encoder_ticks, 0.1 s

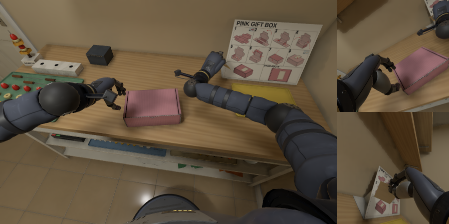R joints 55 31 -75 81 -37 -98 98, 684 -321 184, 59 -67 -46, 30 -34 89, 0, tips 15 43 124, 23 54 125, 6 54 125, -10 43 56, -22 42 51. L joints 64 54 -71 131 38 -67 69, 494 115 194, 17 -21 -96, -96 21 -21, 44, tips 15 -18 124, 24 -76 125, 6 -76 125, -10 -40 66, -21 -39 60. Torso joints 721. Base. Head -8 54. Camera 122 -11 602, 58 -8 -81, -14 -99 0
2672,2405,1193,2974,1623,930,3160,0,15,43,124,23,54,125,6,54,125,-10,43,56,-22,42,51,2781,2668,1243,3541,2475,1285,2836,44,15,-18,124,24,-76,125,6,-76,125,-10,-40,66,-21,-39,60,721,0,0,2048,1957,2663

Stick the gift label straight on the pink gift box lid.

2664,2414,1190,3010,1619,933,3159,0,15,56,119,22,46,122,5,47,121,-10,44,56,-22,42,51,2786,2669,1240,3525,2494,1313,2798,44,15,-18,124,24,-77,126,6,-76,125,-10,-40,66,-20,-39,60,721,0,0,2048,1956,2663
